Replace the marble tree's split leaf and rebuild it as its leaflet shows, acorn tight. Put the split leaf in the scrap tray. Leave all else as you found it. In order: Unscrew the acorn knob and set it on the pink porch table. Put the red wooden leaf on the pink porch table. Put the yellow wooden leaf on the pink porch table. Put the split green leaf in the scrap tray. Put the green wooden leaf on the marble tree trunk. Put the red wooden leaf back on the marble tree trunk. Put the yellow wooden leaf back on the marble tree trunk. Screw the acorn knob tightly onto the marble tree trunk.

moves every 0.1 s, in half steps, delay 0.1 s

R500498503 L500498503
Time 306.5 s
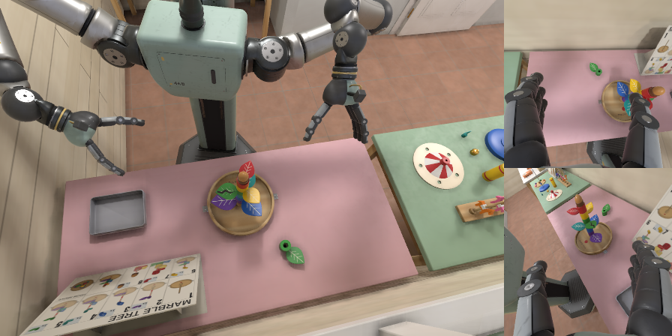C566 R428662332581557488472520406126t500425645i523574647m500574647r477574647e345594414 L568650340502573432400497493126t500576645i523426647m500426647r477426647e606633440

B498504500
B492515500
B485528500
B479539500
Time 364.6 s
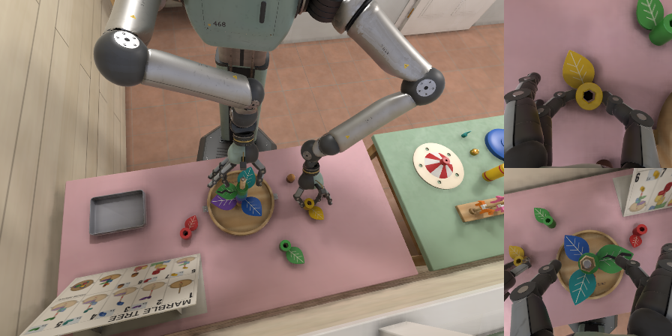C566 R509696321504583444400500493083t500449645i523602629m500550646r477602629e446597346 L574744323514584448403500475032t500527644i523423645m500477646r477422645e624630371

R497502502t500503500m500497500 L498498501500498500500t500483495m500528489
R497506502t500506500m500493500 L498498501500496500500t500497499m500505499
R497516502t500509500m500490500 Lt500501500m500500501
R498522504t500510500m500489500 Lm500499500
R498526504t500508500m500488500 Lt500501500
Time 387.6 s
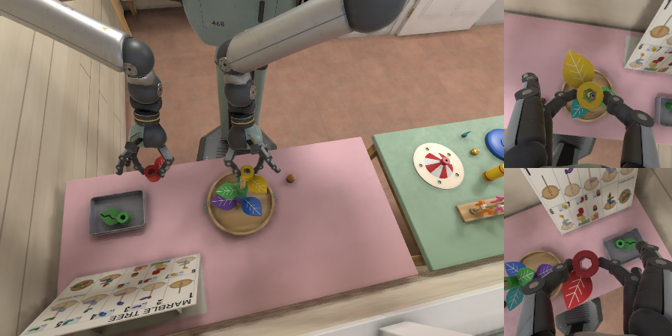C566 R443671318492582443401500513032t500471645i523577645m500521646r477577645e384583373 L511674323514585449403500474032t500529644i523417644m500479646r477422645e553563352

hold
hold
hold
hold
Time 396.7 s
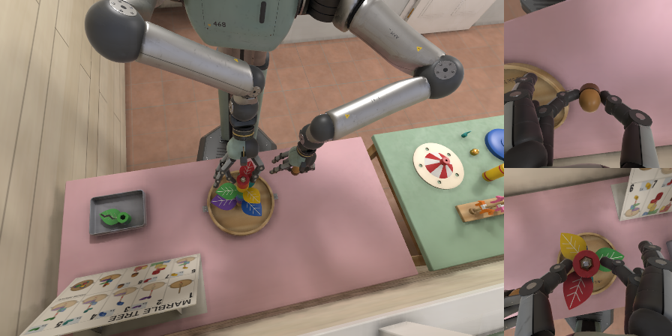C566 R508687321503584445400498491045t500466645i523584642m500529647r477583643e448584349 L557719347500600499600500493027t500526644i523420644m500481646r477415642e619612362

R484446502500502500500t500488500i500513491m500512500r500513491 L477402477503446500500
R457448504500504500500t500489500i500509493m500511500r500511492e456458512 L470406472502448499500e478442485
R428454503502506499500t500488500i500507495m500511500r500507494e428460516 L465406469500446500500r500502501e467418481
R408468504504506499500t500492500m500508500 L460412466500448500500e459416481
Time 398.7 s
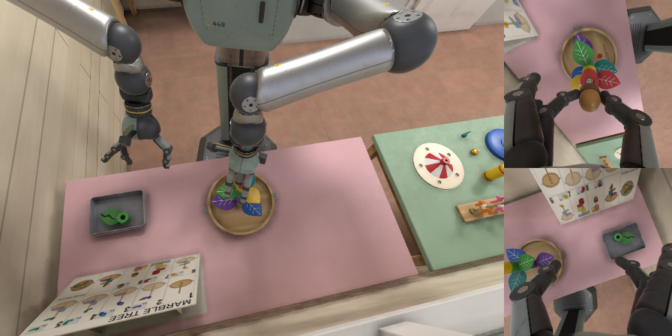C566 R441667323496586450400500507084t500448645i523603629m500550646r477599632e381575381 L508673321500600500525500597027t500526644i523423645m500481646r477419644e574577346

hold
R502498503
R505498503 L504498502
hold
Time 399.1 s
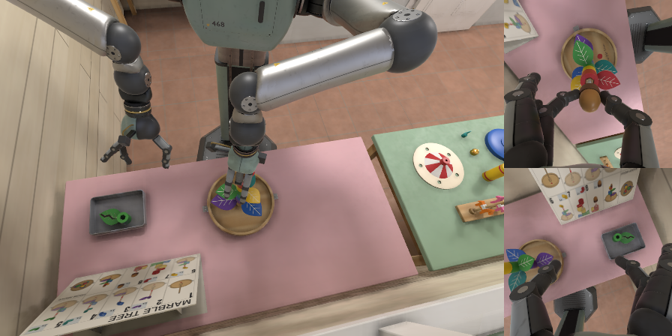C566 R441667323496586450400500507084t500448645i523603629m500550646r477599632e381575381 L508673321500600500526500597027t500526644i523423645m500481646r477419644e574577346

R504498502
hold
L502498503
L502504503
L502512503
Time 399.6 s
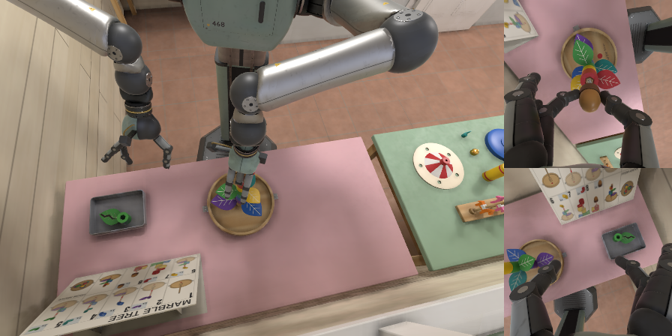C566 R441667323496586450400500507084t500448645i523603629m500550646r477599632e381575380 L508673321500600500526500597027t500526644i523423645m500481646r477419644e574577346

L502522503
L502530503
L504532505
L502526503
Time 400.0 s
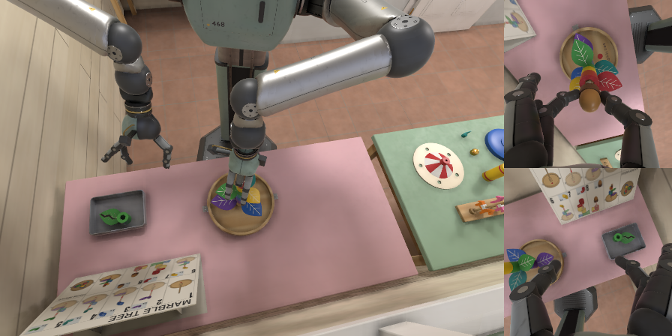C566 R441667323496586450400500507084t500448645i523603629m500550646r477599632e381575380 L508678321500600500526500597027t500526644i523423645m500481646r477419644e574580345

L502522503
L502518503
L502514503500520500500
L501506504500564500500e488488502
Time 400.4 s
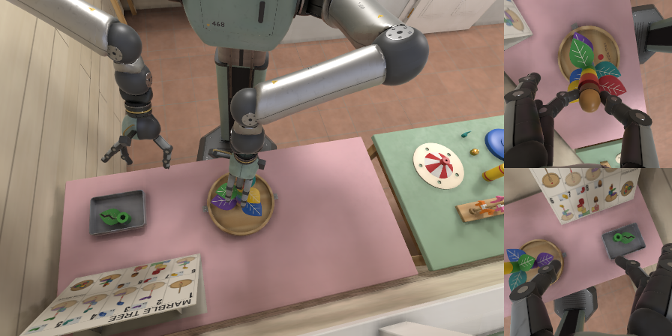C566 R441667323496586450400500507084t500448645i523603629m500550646r477599632e381575380 L508683321500600500526500597027t500526644i523423645m500481646r477419644e574583344

L502502506500600500500
L502504506499612498500e487476506
L502504506499612498500
L502502506500612500500e485476507
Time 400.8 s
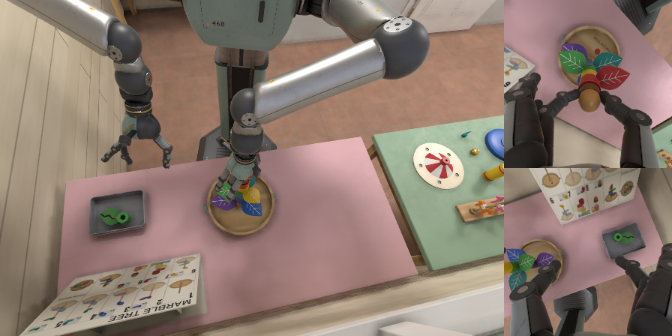C566 R441667323496586450400500507084t500448645i523603629m500550646r477599632e381575380 L508683322500600500577500563027t500525644i523423645m500481646r477419644e572579345

L502502506500614500500
L502504506499614498500
L502504506499612498500e482476509
L502502506500612500500
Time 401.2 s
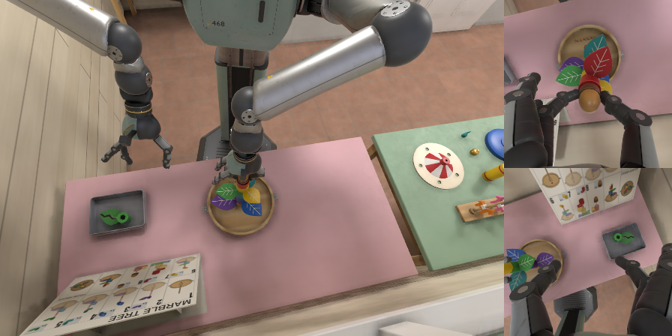C566 R441667323496586450400500507084t500448645i523603629m500550646r477599632e381575380 L508683322500600499599500485027t500526644i523423645m500481646r477419644e569574347

L502504506500612500500
L502504506499612498500
L504502505499616498500e491492502
L504504505499616498500e502508496
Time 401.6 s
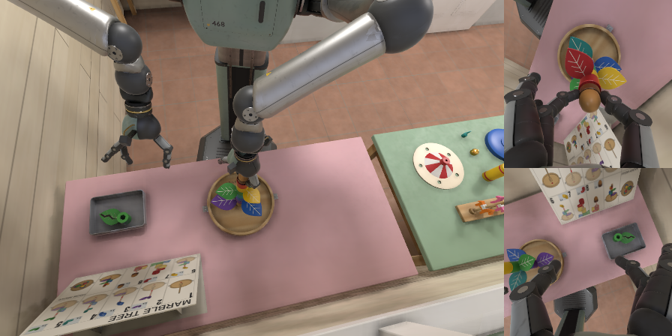C566 R441667323496586450400500507084t500448645i523603629m500550646r477599632e381575380 L508683323500600500556500417027t500526644i523423645m500481646r477419644e566569349

L504504505499612498500
L504502505500612500500e500504497
L504504505500612500500
L502504503497612500500e500506497
